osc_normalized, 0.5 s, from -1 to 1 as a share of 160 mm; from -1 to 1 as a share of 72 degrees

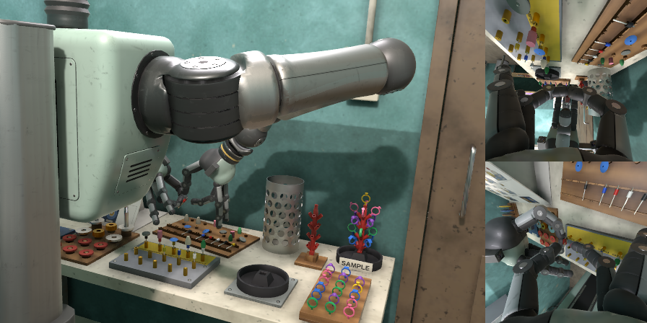R 453 -11 158, 1 64 -76, 8 -76 -64, 16, tips 0 -17 145, 23 103 129, 0 16 147, -23 103 129. L 449 17 125, 1 -71 -71, 100 1 1, 0, tips 0 11 128, 23 -88 141, 0 -3 131, -23 -78 145. Base. Camera -531 -540 500, 91 36 -22, 38 -92 5

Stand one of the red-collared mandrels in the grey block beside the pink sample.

[0.003, 0.073, -0.070, 0.000, 0.000, 0.000, 0.74, 0.000, 0.000, 0.000, 0.000, 0.000, 0.000, 0.000, 0.000, 0.000, 0.000, 0.000, 0.000, -0.001, 0.001, 0.002, 0.000, 0.000, 0.000, 1.00, 0.000, 0.000, 0.000, 0.000, 0.000, 0.000, 0.000, 0.000, 0.000, 0.000, 0.000, 0.000, 0.000, 0.000, 0.000]
